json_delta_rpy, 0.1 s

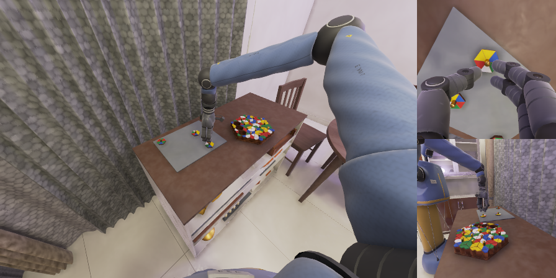R 788 -133 77, -1 1 -100, -90 44 1, 15, tips 0 -19 177, 15 18 178, -15 18 178. Base. Head -10 42. Camera 140 -18 661, 73 -13 -67, -17 -98 0

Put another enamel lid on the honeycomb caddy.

{"arm": {"position": {"x": -0.1, "y": 0.3, "z": -1.4}}}
